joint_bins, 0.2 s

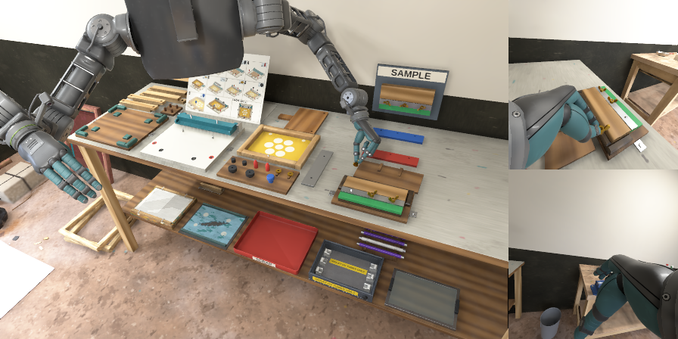R joints 44 36 -16 94 76 -71 1, 630 -201 428, 9 51 -86, 84 43 34, 96, tips 15 -12 123, 21 106 124, 4 106 125, -13 107 122. L joints -66 32 34 113 79 -16 19, 260 511 83, 41 -45 -79, -71 -70 3, 0, tips 15 -38 124, 17 -50 125, 6 -45 63, -10 -43 56. Torso joints 514. Base. Camera 1230 104 869, -79 3 -62, 11 99 -9

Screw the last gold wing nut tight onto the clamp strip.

128 128 128 128 128 128 128 255 128 128 128 128 128 128 128 128 128 128 128 128 147 99 129 138 64 111 177 0 128 128 128 128 128 128 128 128 128 128 128 128 129 128 128 128
